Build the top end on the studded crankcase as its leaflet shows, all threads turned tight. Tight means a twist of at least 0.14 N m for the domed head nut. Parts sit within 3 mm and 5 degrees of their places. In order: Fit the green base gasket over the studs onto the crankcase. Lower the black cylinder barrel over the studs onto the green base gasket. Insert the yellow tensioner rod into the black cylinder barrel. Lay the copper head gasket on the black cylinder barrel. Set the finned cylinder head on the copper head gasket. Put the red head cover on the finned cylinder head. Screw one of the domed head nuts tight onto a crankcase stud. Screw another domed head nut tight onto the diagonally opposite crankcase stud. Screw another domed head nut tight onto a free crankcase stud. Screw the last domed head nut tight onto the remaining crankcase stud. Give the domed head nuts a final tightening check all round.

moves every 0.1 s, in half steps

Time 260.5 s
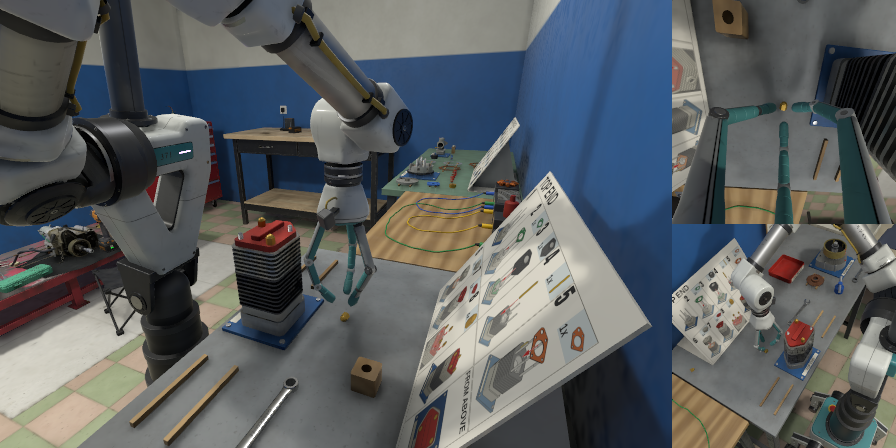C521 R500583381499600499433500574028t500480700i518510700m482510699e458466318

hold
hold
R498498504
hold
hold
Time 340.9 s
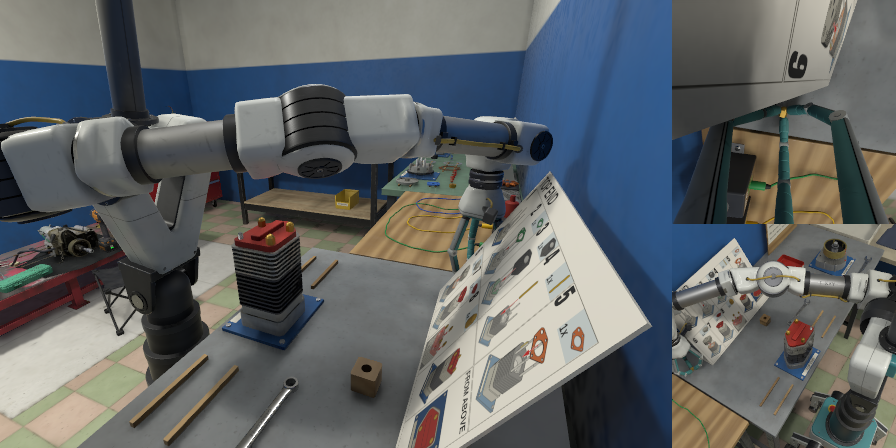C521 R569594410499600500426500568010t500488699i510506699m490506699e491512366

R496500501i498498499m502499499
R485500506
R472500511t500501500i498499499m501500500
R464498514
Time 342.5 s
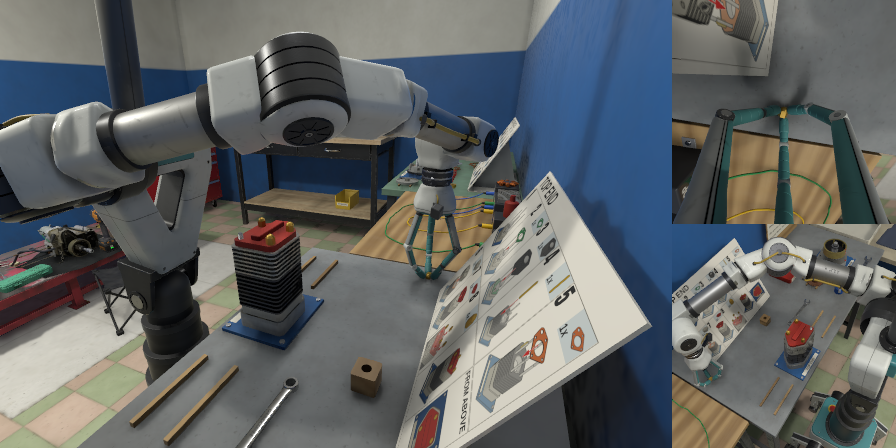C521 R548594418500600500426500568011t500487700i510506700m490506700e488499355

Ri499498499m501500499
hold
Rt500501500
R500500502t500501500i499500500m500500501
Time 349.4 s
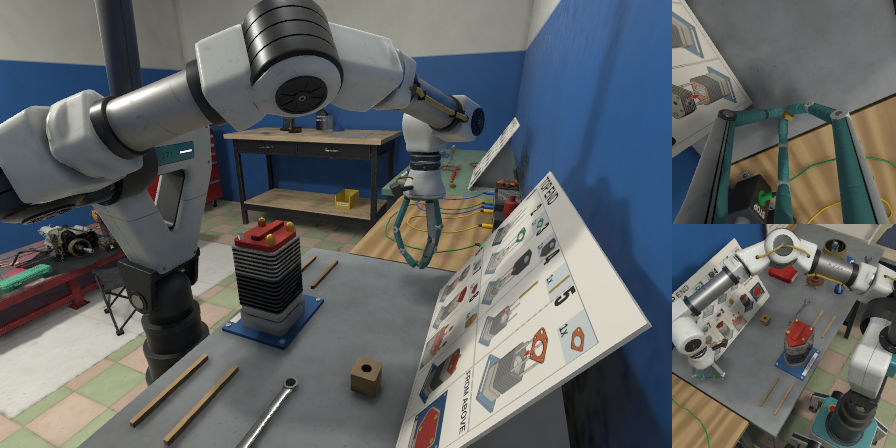C521 R543587416500600491488509599010t500492698i512505699m488505699e486491357

R479494504490426499500
R479496504490426497500
R479496504493426495500
R477496503493426495500i494499499
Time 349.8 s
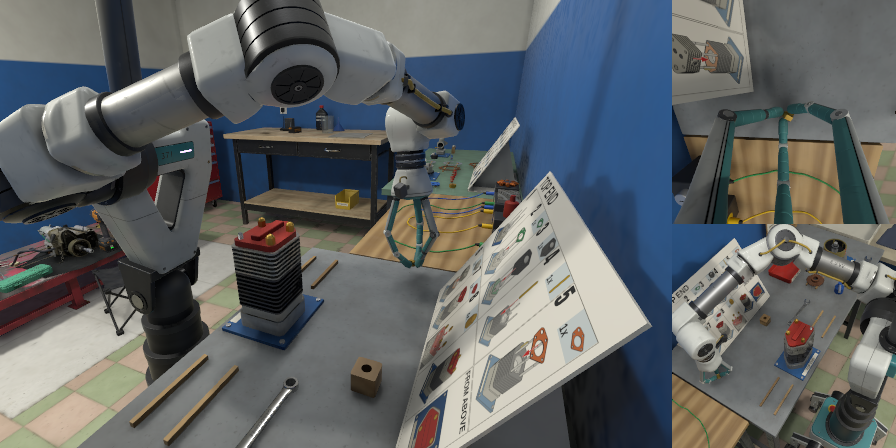C521 R539586416509599487440515578010t500492698i512505699m488505699e484488356

R478494501493426493500
R478496501493426493500
R480496502495426491500i496498499m504499499
R478496501497424492500t500496502i503501502m498501502
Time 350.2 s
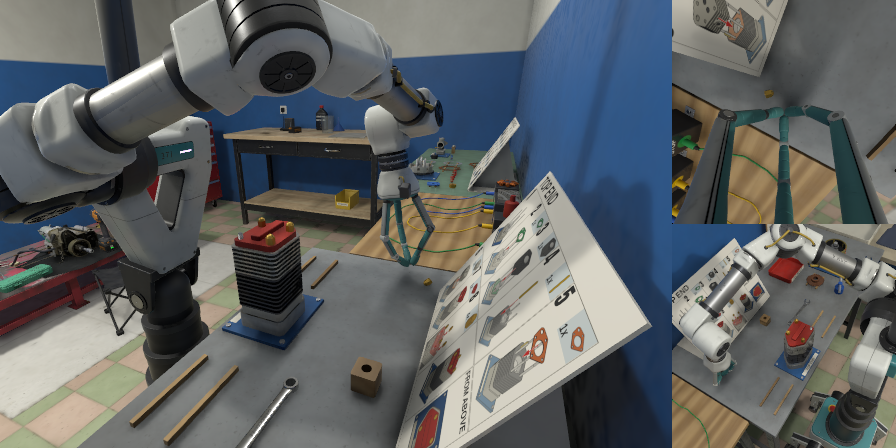C521 R536586417519598490412522542002t500492698i506504698m493504698e483485351

R478496499497424492500e488492452
R478496499497426492500t500497501i503502501e488496450
R480496500499426490500m499501500e487500444
R482496500501428490500
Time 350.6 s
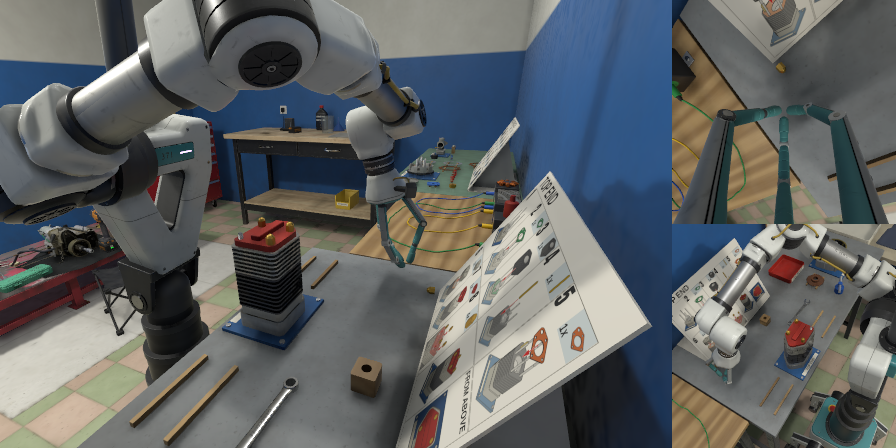C521 R533585417528596501404528496009t500489699i510506699m490506699e480483342

R486496498501450494500
R494498501500476498500
R498498504
hold
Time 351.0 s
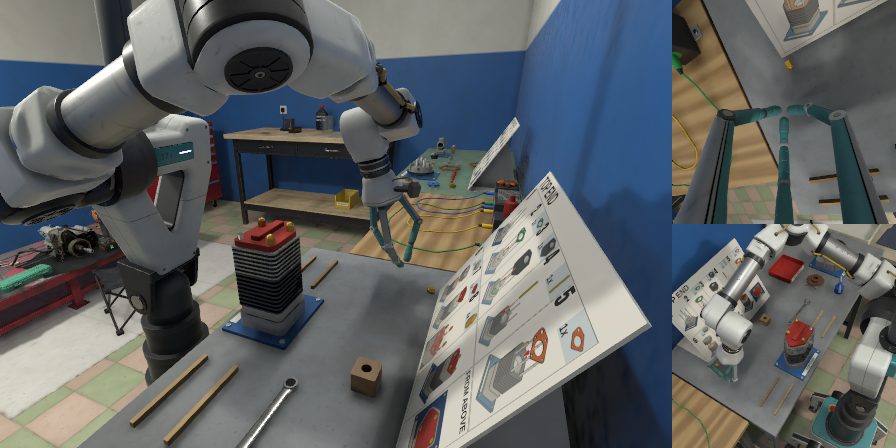C521 R532585417529596506406529481010t500489699i510506699m490506699e479484336

hold
R500498502500500500500
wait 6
R500500504
hold
hold
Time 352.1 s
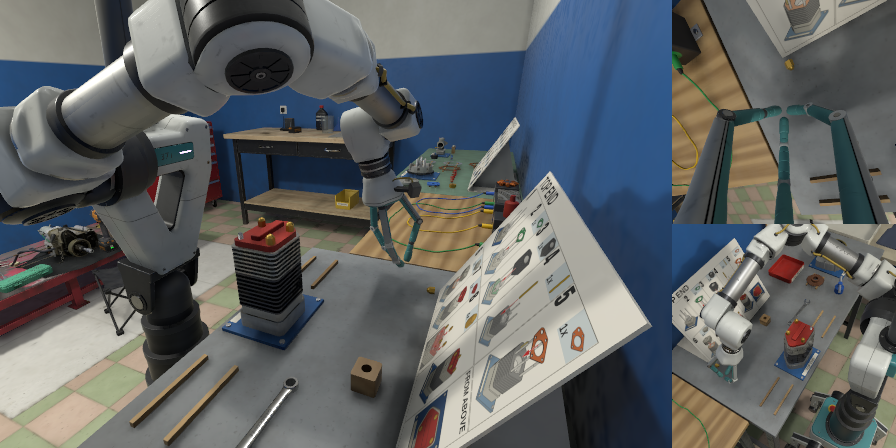C521 R532585417529596506406529481010t500489699i510506699m490506699e479485336

hold
R502498498500484502500t500497500i503501500m497501500
R507498495498464504500t500491500i508504500m493504500
R512500487497440506500m493504500
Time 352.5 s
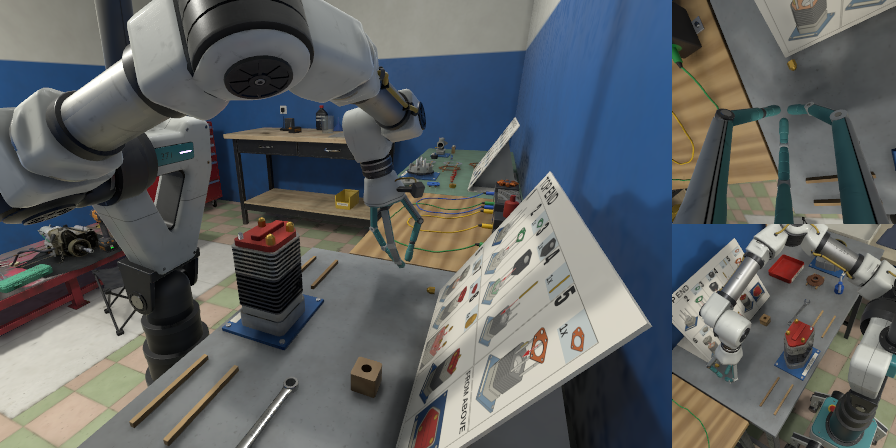C521 R533585417527596508408528472016t500485699i513507699m487507699e479487334

R516500484495422507500t500494500i505503500
R518500482495412507500
R520500484493408507500
R520502484491406507500
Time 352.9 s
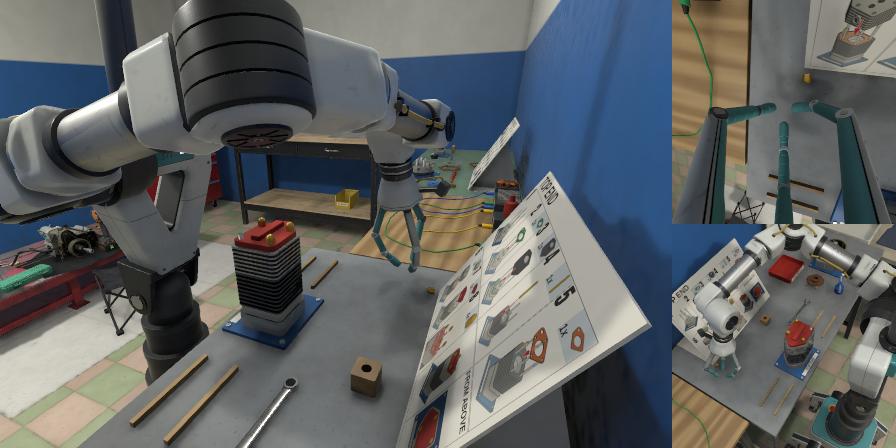C521 R535585414518597515428523434027t500479699i518510700m483510699e480497327

R520500486491406505500
R520500486491406505500
R520500486490406503500
R518502488488406501500e516520532
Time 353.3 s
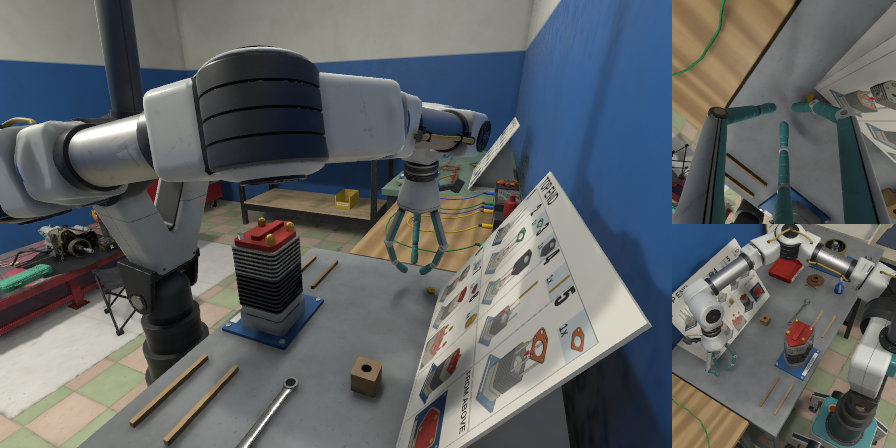C521 R538586411502599516484516403028t500479699i518510700m483510699e483505328

R517502490488406499500
R518502488490406497500
R518500488490406497500
R516500486491406495500
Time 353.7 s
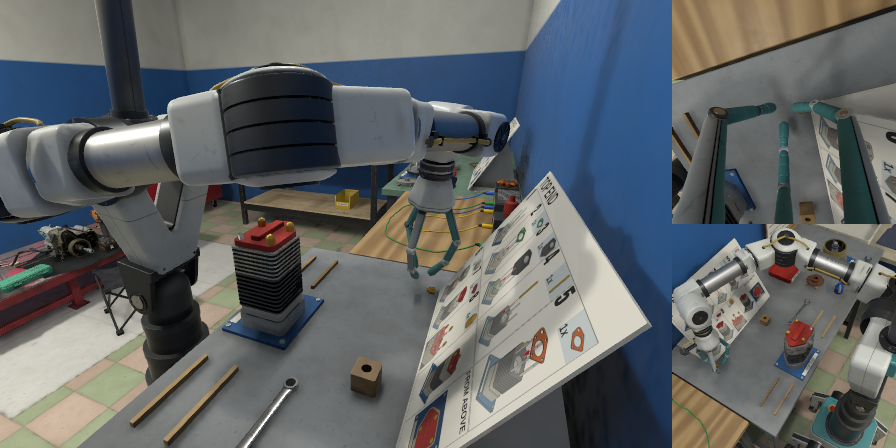C521 R542586408496600509542510410028t500479699i518510700m483510699e486508334

R514500488491406493500
R514500488491408491500
R514500488493410491500
R511500491495426493500
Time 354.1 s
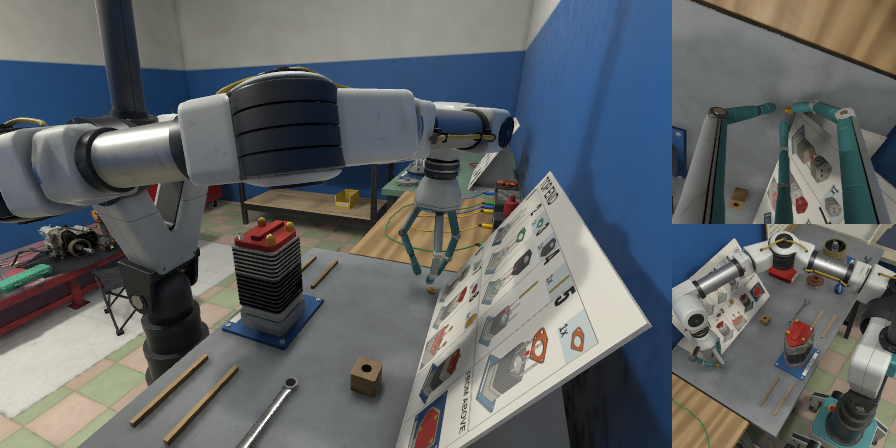C521 R544587404498600502585503448028t500479699i518510700m483510699e487508337

R507500495497444496500
R504500497499468496500
R500500500498486498500
hold
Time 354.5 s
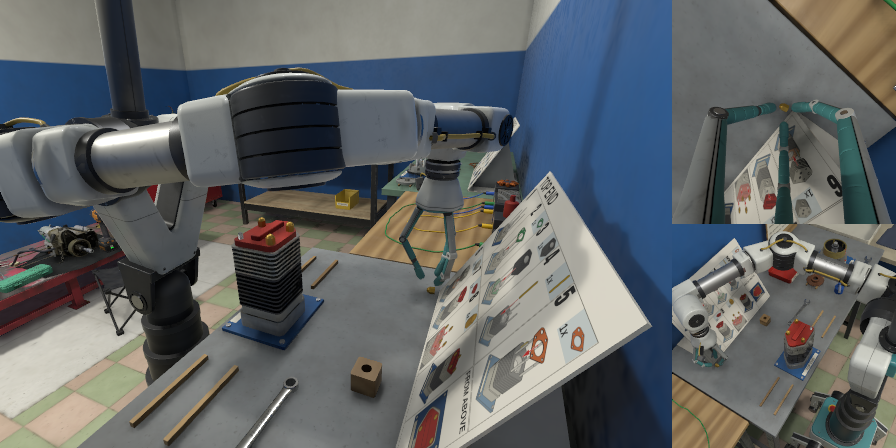C521 R546587403500600500596500471028t500479699i518510700m483510699e487508336

hold
hold
hold
hold
R494510503
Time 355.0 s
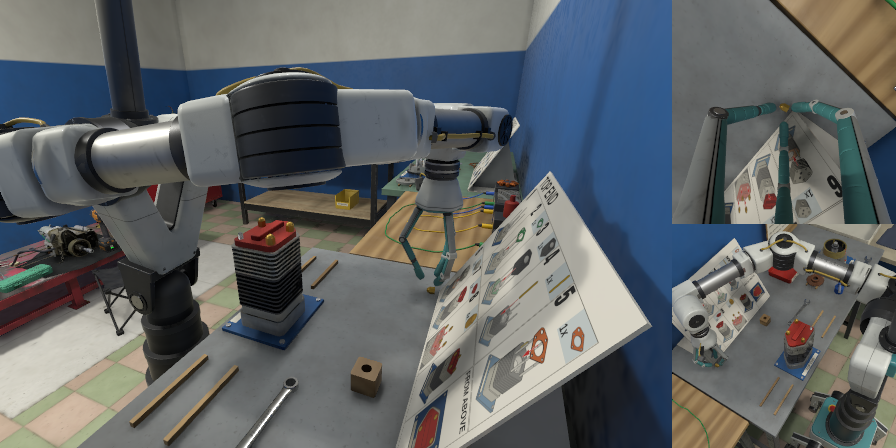C521 R546587403500600500596500471028t500479699i518510700m483510699e487508337

R489522505500498500500
R487528504
R491526505
R496524503
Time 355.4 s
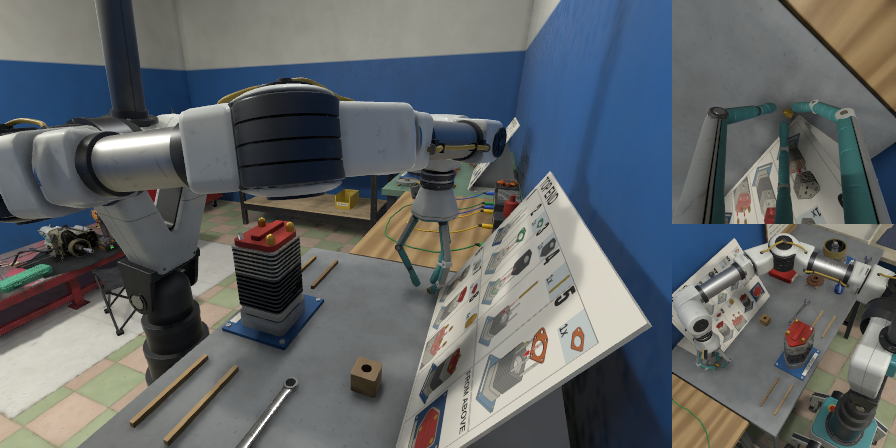C521 R544592404500600500596500472028t500479699i518510700m483510699e487511336

R498522502
R500514502
hold
hold
hold
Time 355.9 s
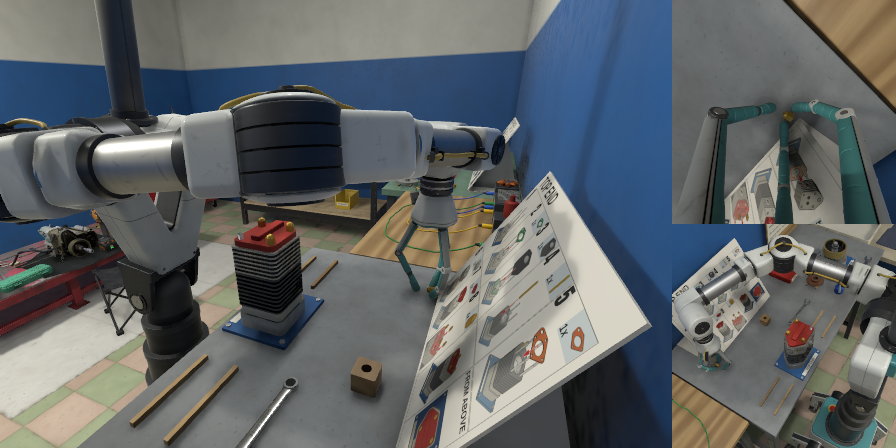C521 R544595404500600500596500472027t500479699i517510699m483510699e487512336

Rt500505500i496498500m504498500
hold
Rt500505500m504498500
R498500502t500505500i496498500m504498500
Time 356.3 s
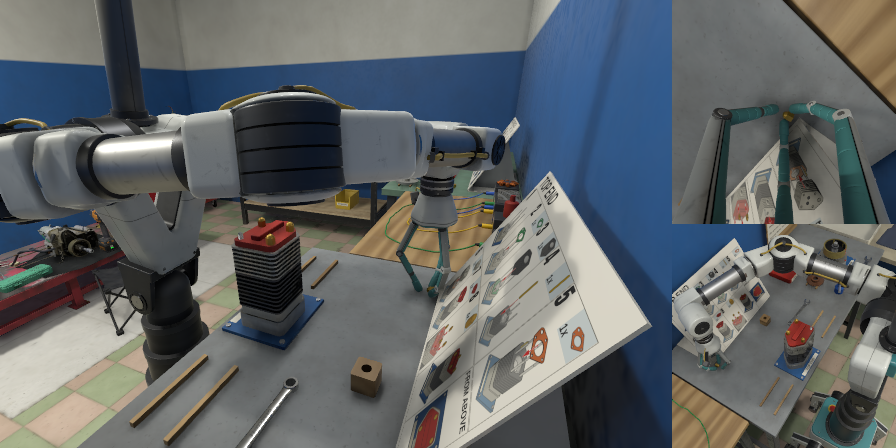C521 R544595404500600500596500472018t500485699i514508699m486508699e487512336

Ri496498500m504498500
Rt500502499i496498499m503498499
Rt500502499i495497498m505497498
hold
